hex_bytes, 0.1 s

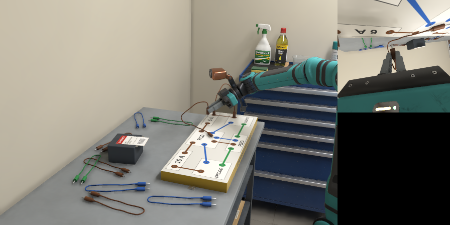R 181 595 1604, -85 50 -18, 21 0 -98, 12. Base. Camera 703, 0 35 94, 100 1 0

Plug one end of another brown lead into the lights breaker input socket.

82680E823800800800FED800800800
